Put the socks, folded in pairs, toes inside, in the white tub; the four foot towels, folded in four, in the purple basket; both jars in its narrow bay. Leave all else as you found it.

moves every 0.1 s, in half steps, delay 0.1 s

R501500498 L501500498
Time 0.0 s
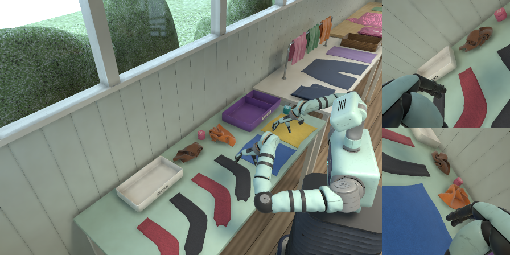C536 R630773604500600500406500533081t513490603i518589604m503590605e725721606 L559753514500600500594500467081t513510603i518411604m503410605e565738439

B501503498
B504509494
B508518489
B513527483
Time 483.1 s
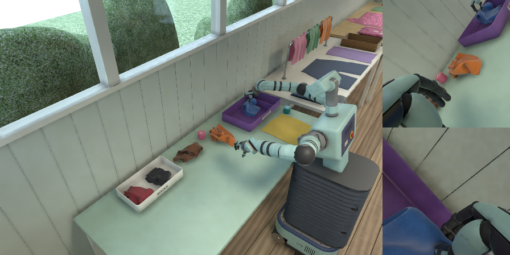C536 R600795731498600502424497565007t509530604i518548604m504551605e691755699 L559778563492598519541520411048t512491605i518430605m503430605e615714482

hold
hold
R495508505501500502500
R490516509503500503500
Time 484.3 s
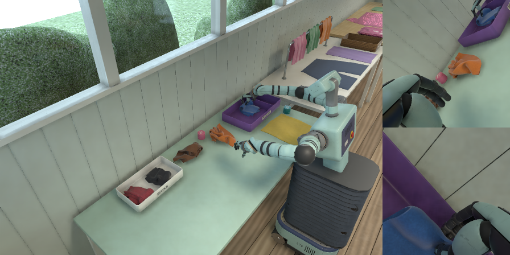C536 R595803735490599509425487564007t509531603i518548604m504551606e688760697 L559778563492598519541520411048t512491605i518430605m503430605e615714482

R497516503503500505500
R499514502503500505500
R500510500
R502504499
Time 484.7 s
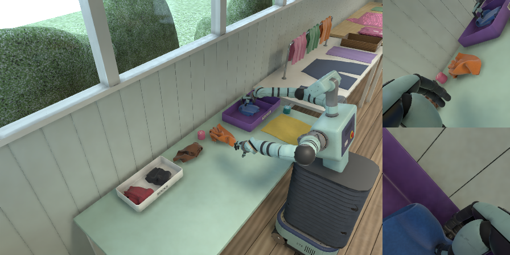C536 R594806736487599511425483564007t509531603i518549604m504552606e688762696 L559778563492598519541520411048t512491605i518430605m503430605e615714482

hold
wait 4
R502500501
hold
hold
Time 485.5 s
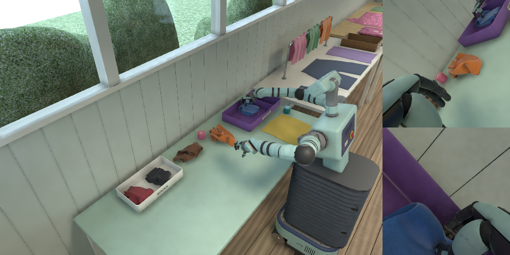C536 R594807736487599511425483564007t509531603i518549604m504552606e688762696 L559778563492598519541520411048t512491605i518430605m503430605e615714482

R502502499502502501500
R502502499503500503500t505517494
R502502499503500503500t505512496i500493498m500494497
Rt504502500i500499500m500498499
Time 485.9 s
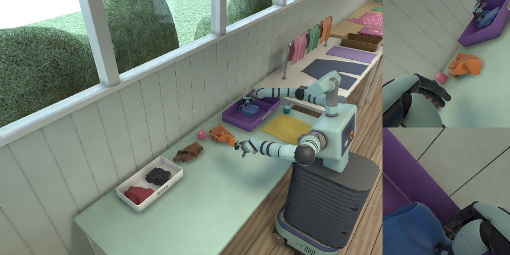C536 R594807736485598512426481564007t509531603i518549604m504552606e689763696 L559778563492598519541520411048t512491605i518430605m503430605e615714482

R502502499502500501500t504494501i500505501m499502499
Ri499503500m499501499
R501500498501500502500t504491501i499507500m499504499
R501498498t503494501i500504500m500502500
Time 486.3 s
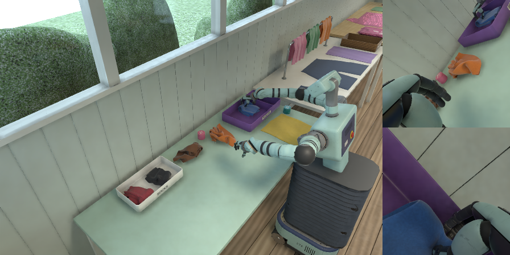C536 R594807736485598514426479564015t512527604i518553605m503554605e689763696 L559778563492598519541520411048t512491605i518430605m503430605e615714482

R501496498t502490500i500506500m500506499
R503494497t501493500i500502500m500502500
R504490499t500490500i500504500m500505500
R504488499t500493500i500502500m500502501
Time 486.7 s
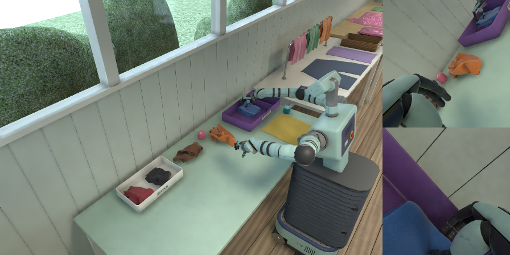C536 R594806736484598514426479564028t514518604i517559605m503559605e690763697 L559778563492598519541520411048t512491605i518430605m503430605e615714482

R503482497t500494500i500504500m500504500
R505472497t499499500
R505460497t499501500i500503500m500503500
R507452496t499501500i500503500m500503500
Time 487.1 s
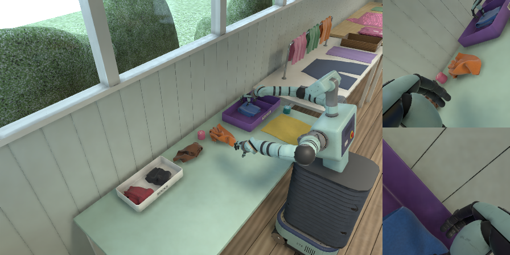C536 R594802736484598514426479564038t514512604i517562605m503562605e691761698 L559778563492598519541520411048t512491605i518430605m503430605e615714482

R509450494e508470508
R509452494t500499500i500502500m500503500
R512456491
R515458486t500498500i500502500m500502500
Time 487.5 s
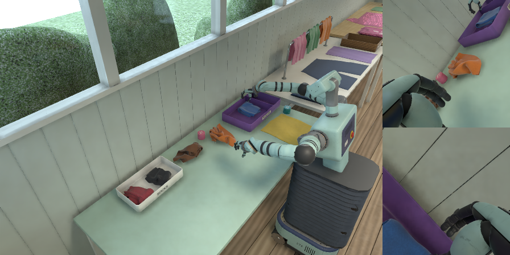C536 R596790734484598514426479564040t513513604i518565605m503566605e693755699 L559778563492598519541520411048t512491605i518430605m503430605e615713482

R520460482498500499500
R523462477497500497500t500498500i500502500m500502500
R528460472
R531462469497500497500t500498500i500502500
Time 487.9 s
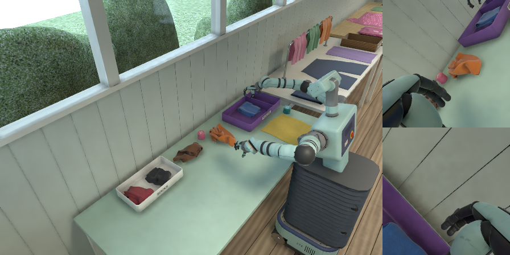C536 R600781730485598513426480564044t513511604i518567605m503568605e697751702 L559778563492598519541520411048t512491605i518430605m503430605e615713482

R536462466
R540462463497500495500t500498500i500502500m501502500
R541464460495500495500t500499500
R539468461495500495500m500501500
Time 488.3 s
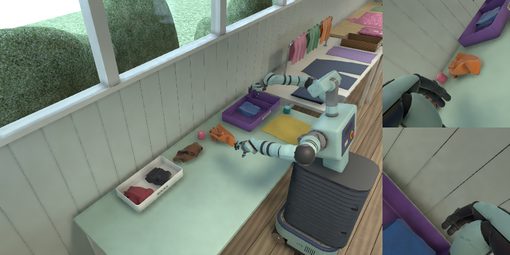C536 R608773722488599511425483565047t513509604i518569605m503569605e704746704 L559778563492598519541520411048t512491605i518430605m503430605e615713482

R526480474
hold
hold
hold
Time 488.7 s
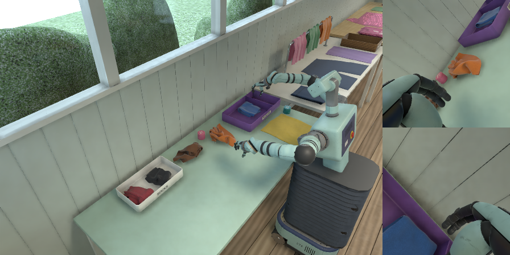C536 R613769718489599509425486565048t513509604i518570605m503570605e708743705 L559778563492598519541520411048t512491605i518430605m503430605e615713482

B499499500
B495493500
B487483500
B478472500
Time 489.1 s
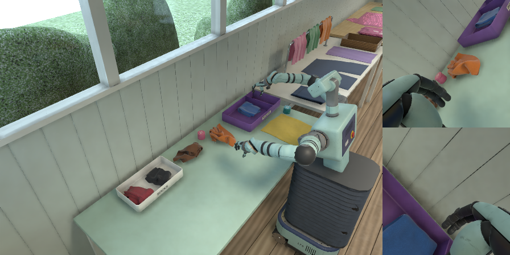C536 R614769718490599509425486565048t513509604i518570605m503570605e710743705 L561779563492598519541520411048t512491605i518430605m503430605e616713482

B471464500
B467459500
B466457500
B468460500
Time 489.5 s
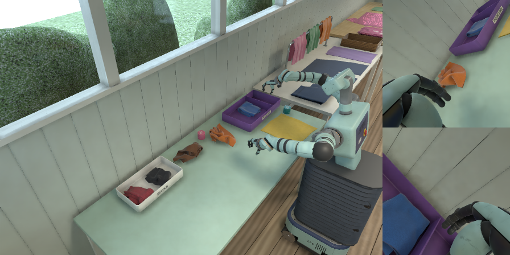C536 R637769722489599509425486565048t513509604i518570605m503570605e729743709 L583778568492598519541521411048t512491605i518430605m503430605e635713486

B473466500
B481476500
B490487500
R493502496
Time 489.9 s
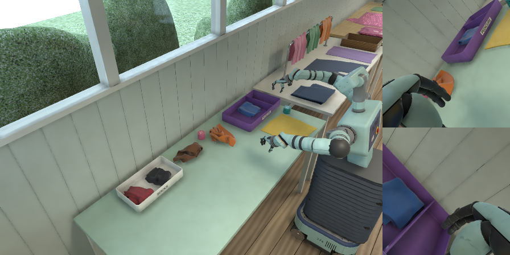C536 R654769726489599509425486565048t513509604i518570605m503570605e747743712 L600777571491598519541520411048t512491605i518430605m503430605e654713490

hold
hold
hold
hold
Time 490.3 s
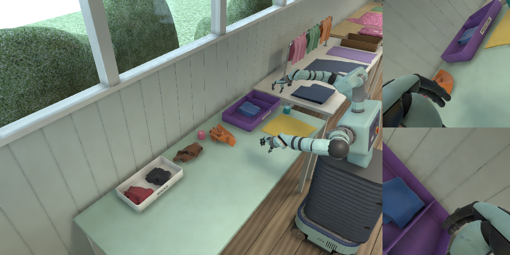C536 R653769726490599509425486565048t513509604i518570605m503570605e748743712 L599778571492598519541520411048t512491605i518430605m503430605e655714490

hold
hold
R512500482500488500500 L511500528498510501500
R526500466499478498500t500499500 L523498558498522499500i500499500
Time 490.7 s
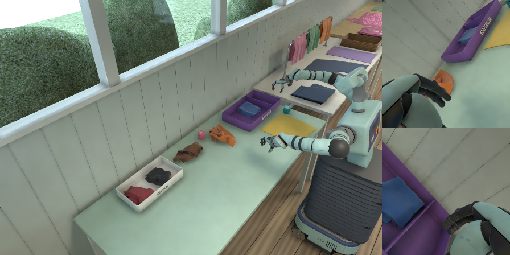C536 R653769725489599509424486564048t513509604i518570605m503570605e749743712 L600778572492598519540520410048t512491605i518430605m503430605e655713490

R529502461498474499500 L528498569498526499500
R527504460498474499500 L526500568496524499500
R527506460499474498500 L525500566496524499500
R529506459499472498500i500501500m500501500 L525500566498524501500t500501500m500499500
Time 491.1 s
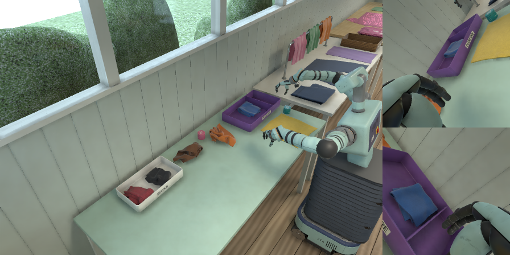C536 R659770716489599507413487548049t513508604i518570605m503570605e756743713 L606778587497599516522516404049t512491604i518430605m503430605e645717494

R526506458498472499500 L525500566498524501500
R526508458497474497500 L527500565498524499500
R525508460497476497500 L527500563498522501500
R524508459498474499500 L527500563498522501500
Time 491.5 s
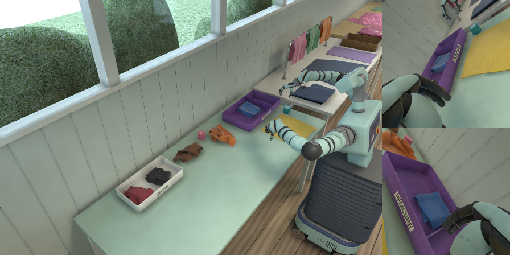C536 R665771707489599504405489530050t513508604i518570605m503571605e762744714 L611778602500599514504514401050t512492604i518430605m503429605e632726502

R524508459499474498500 L524500562498522501500
R524510459499474498500 L526500561498520501500
R524510457499474498500 L526500561498520501500
R524512457499476498500 L526500559498520501500e467524562
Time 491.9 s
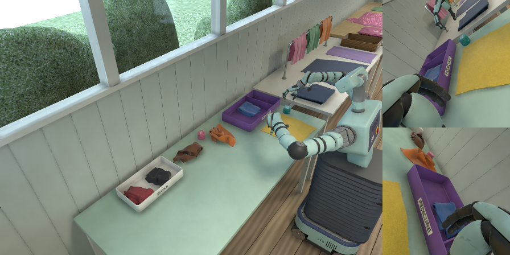C536 R669773698490599502401490510050t513508604i518570605m503571605e767744714 L617778616502599512488512401050t512492604i518430605m503429605e621736514

R522512457499476498500 L526500559500520500500
R522510457498476499500 L526500559500520500500
R522510457498476499500 L525502557499518502500
R520512458499476498500 L525504556499518502500
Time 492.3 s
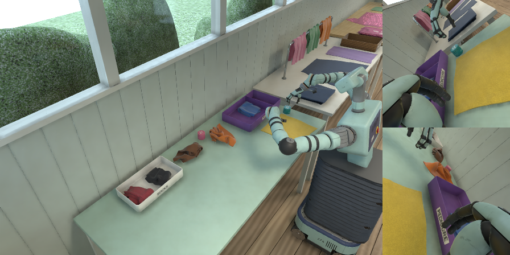C536 R674776689491600500401491492050t513508604i518570605m503571605e770745714 L622778629504599510472510404050t512492604i518430605m503429605e614741529

R520514458499476498500 L525506556500518500500
R519516456499476498500 L525508556500518500500
R519516456499476498500 L525510556499518502500
R519518456499476498500 L524514554499516502500
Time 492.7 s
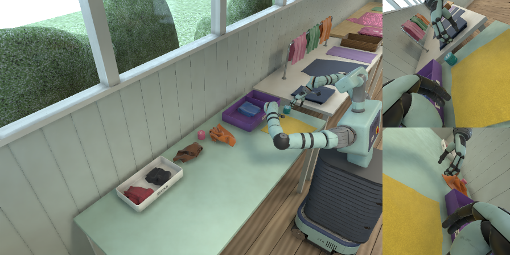C536 R678779679492600498404492474050t513508604i518570605m503571605e771747714 L627780642505600508459509409050t512492604i518430605m503429605e611746544

R517518456499476498500 L524516554501516502500
R517520454499476498500 L524518554501516502500
R517522454499478498500 L524520552501516502500
R516522452500478500500 L524520552501516502500
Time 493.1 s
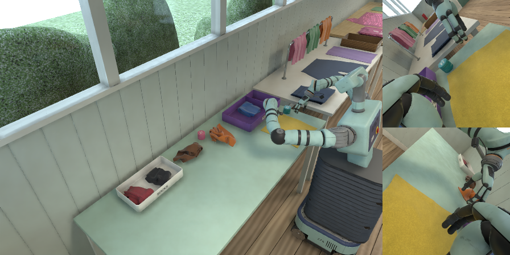C536 R682783669494600497410493456050t513508604i518570605m503571605e770750714 L632784655504600506447507415050t512492604i518430605m503429605e612750560

R515524453500476500500 L524522552501514502500
R515524453499476498500 L523524550501514502500
R515526455499478498500 L523524550501514502500
R515526453502478499500 L523524548501514502500
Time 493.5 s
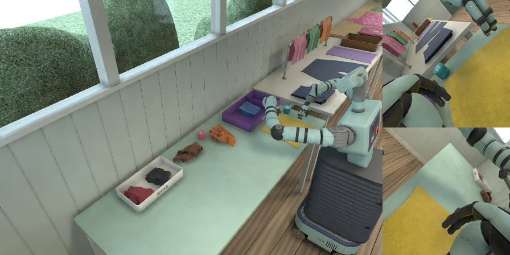C536 R685789659495600496419494441050t513508604i518570605m503571605e767754714 L637789666504600505437506422050t512492604i518430605m503429605e615754574

R515526453502478499500 L525526547501514502500
R513524455500480500500 L522524544501512502500
R507514471500488500500 L513514526
R503506489 L506504507500502500500
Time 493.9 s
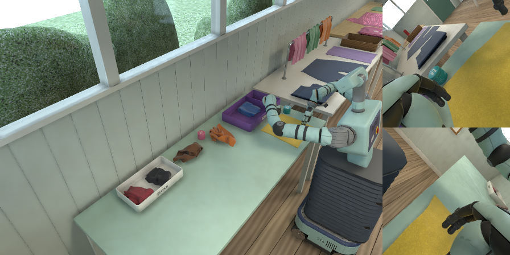C536 R688794650496600497429495429050t513508604i518570605m503571605e762759713 L642794677504600503430505429050t512492604i518430605m503429605e622757587

hold
hold
R494518491 L504520507
R485538483500502500500 L507538519500502500500e515514519
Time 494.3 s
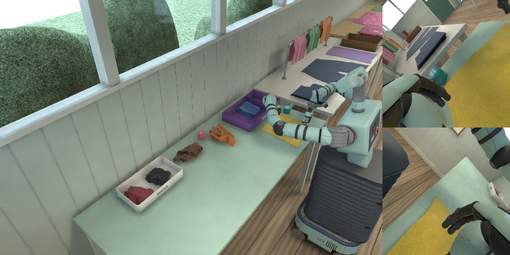C536 R688795649496600497430495429050t513508604i518570605m503571605e761760713 L642795677504600503430505429050t512492604i518430605m503429605e623757589

R483542482500504500500 L507542521e518516522
R485538483500504500500 L508538516502504501500e520520520
R490536484 L508534514e519518518
R492532486500502500500 L505530511
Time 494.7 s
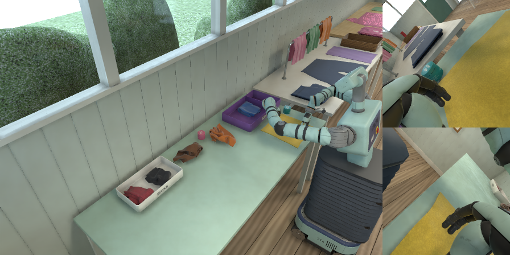C536 R684804645497600497428495430050t513508604i518570605m503571605e757767711 L644804682504600504428506431050t512492604i518430605m503429605e626761593

R493528489 L504528507
R494522493501502502500 L503524505500502500500
R499518496 L502518501
R501516498 L501514498
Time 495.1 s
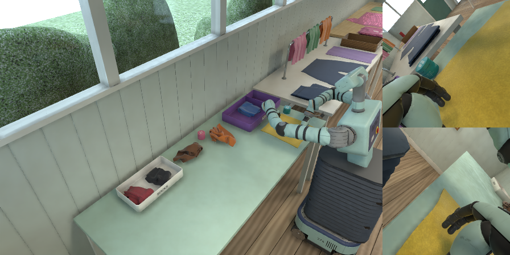C536 R683810644496600497427495432050t513508604i518570605m503571605e755772709 L644810684504600503427506432050t512492604i518430605m503429605e630764596

R501514498500500500500 L501514498
R499512498 L501512498
R500510500 L501508498
R502508499 L499508498
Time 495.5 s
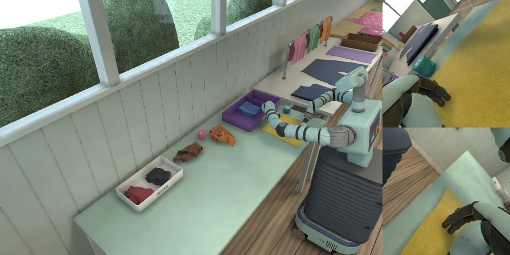C536 R683812643496600497427495431050t513508604i518570605m503571605e756775709 L645812684504600504427506432050t512492604i518430605m503429605e630766596

Lt501500500
hold
Rt501499500
Lt501500500
Rt501502500i500498500m500498500 Lt501498500i500502500m500502500
Rt501507500i500496500 Lt501493500i500504500
Rt501515499i500491499m500495499 Lt501486499i500509499m500505499
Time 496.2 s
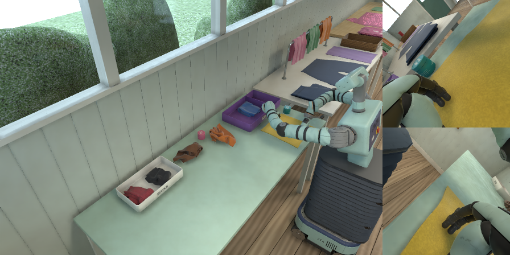C536 R683812643497600497427496432050t512508604i518570605m503571605e755775709 L645812684504600503427505432050t512492604i518430605m503430605e631766596

Rt502520498i500489499m500494499 Lt501481498i499511499m500506499
Rt502519498i500490499m500494499 Lt501482498i499510499m500506499
Ri500492499m500494500 L502506499i500507499m500506499
Rt500504499m500495500 Lt501496500m500505500
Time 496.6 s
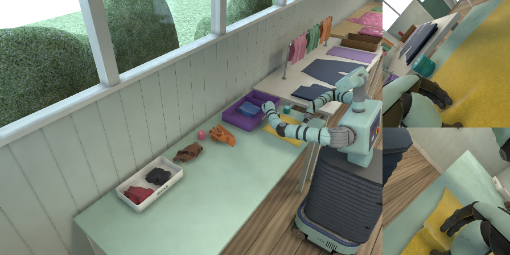C536 R683813643497600497427495431030t513520603i518561605m503565604e756775709 L644813684504600503427505432031t513480603i517439605m503435604e630766596

Rt500500501i500498500 Lt500501501i500501500
Rt500497501 Lt500503501m500502501
Rm500499501 Li500499501
Rt500496501i500501501 Lt500504501
Rt500493502i500503501m500501501 Lt500507502i500496501m500499501
Rt500489502i500506501m500503501 Lt500510502i500494501m500497501
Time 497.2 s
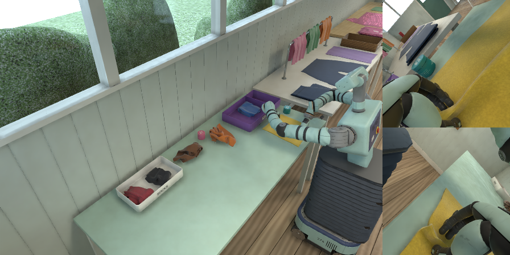C536 R683813643496600497427495432019t513526603i518557605m503560605e756775709 L645813684504600504427506432020t513474603i517443605m503440605e631766596

R500506500t500489501i500506500m500504500 Lt500511501i500493500m500496500
Rt500489501i500506500m500504500 Lt500511501i500494500m500496500
Rt500489501i500505500m500504500 Lt500511501m500497500
Rt500489501 Lt500510501m500498500
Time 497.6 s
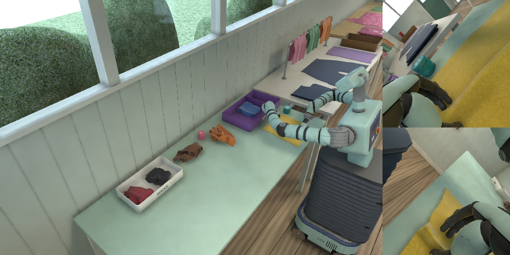C536 R683813643496600497427495432030t513521603i518563605m503563605e756775709 L645812684504600504427506432031t513480604i517436605m503436605e631766596

Rt500488501 Lt500510501i501500500
Rt500498501 Lt500502501
Rt500507500i500495500m500497500 Lt501493500i500504500m500503500
Rt501514498i500491499m500495499 Lt501485497i499508499m500505499
Rt501518496i500488498m500494499 Lt501482495i499511498m500506498
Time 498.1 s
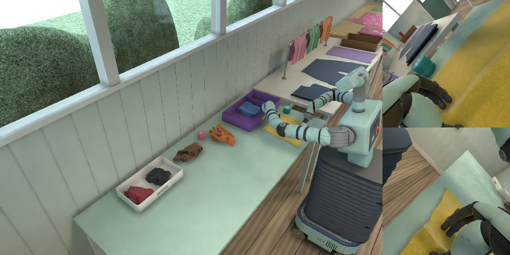C536 R683813643496600497427495431034t513518604i518565605m503564605e756775709 L645812684504600504427505432034t513483604i518436605m503436605e631766596

Rt502516496i500490498m500494499 Lt501484496i500510498m500506499
Rt501511497i500492498m500495499 Lm500505499
Rt501504499i500496499 Li500505499m500504500
Rt500499501i500499500m500498500 Lt500500501i500502500
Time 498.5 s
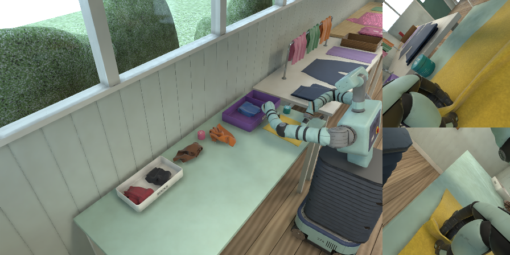C536 R683813643496600497427495432008t514535601i518554604m503558604e756775708 L645813684504600504427506432009t514466601i518446604m503443604e631766596

Ri500498500 Lt500499501i500503500
Rt500500501m500498501 Lm500502500
Rt500502500i500496500m500497500 Lt500497499i500504499m500503500
Rt501506498i500493499m500496500 L499504498t501492497i499507498m500504499
Rt501507497i500493498m500495499 Lm500504499
Rt501507497i500493498 Lt501492497i499507498
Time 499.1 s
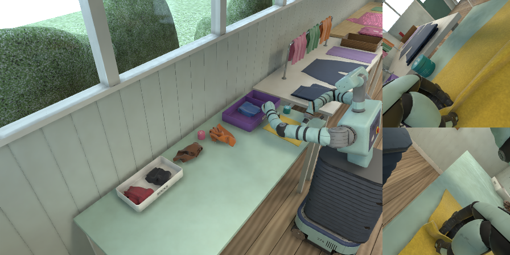C536 R683813643496600496427495432005t513535601i518553604m503554604e756775708 L645813684504600504427506432007t513466602i518447604m503446604e631766596

Rt501507498i499493498 Lt501492497i500507498m500503500
hold
Rt501507498m501496499 Lt501491497
Rt501508497i500492498 Li500508498m500503499
hold
R502506499m500496499 Lt501491497
R502506499
Rm500495499
Rt501509497 Lt501490496m500503499
Ri500492497 Li499508497
hold
Ri499491497
R502500499i499491497 L499498498
R502492499t501509496 L499490498
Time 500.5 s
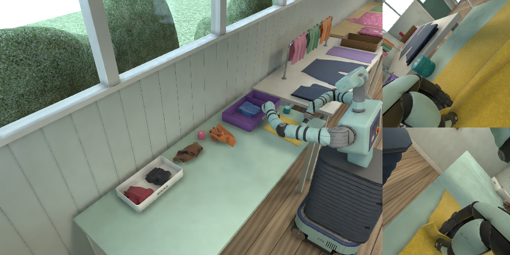C536 R683813643496600496427494432003t513537602i518551604m504552605e756775708 L645813684504600504427506432004t513465602i518449604m503449604e631766596

R502484499m500494498 L500482500
R501480498t501510496 L500478500
R501478498 L501478498
R501478498i500491497 L501478498
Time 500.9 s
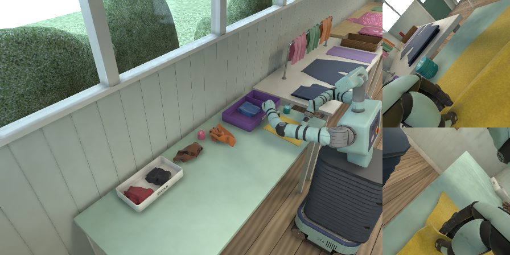C536 R683810644496600497427495432002t513536602i517551605m503552605e755773709 L645810684504600504427506432003t513464602i518449604m503449603e630765596

R501476498 L501476498m500503500
R501474498 L499474498
R499472498 L499472498500498500500
R502472499501498498500 L499470498i500508498
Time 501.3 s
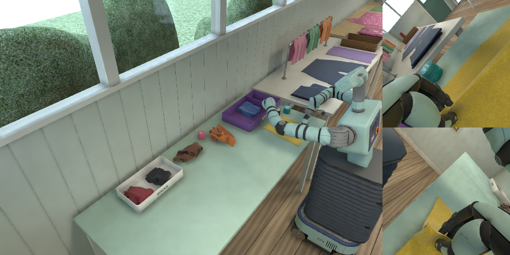C536 R683804644496600497427495432002t513536602i518551605m503552605e754769710 L645804684504600504427506432003t513464602i518449604m503450604e629762596

R502470499 L499468498t502490496m501503499
R501468498501498498500 L499468496501498498500
R501466498501498498500 L499466496i499509497
R502464499503498497500 L499464496501498498500m500504499
